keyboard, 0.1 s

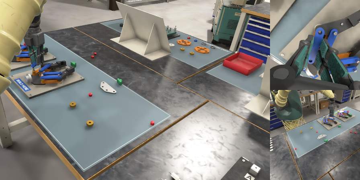R -442 564 1090, 0 100 0, 96 0 -27, 17. Base. Camera 648, 5 54 84, 100 -9 0

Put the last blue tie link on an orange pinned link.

> f2 x17
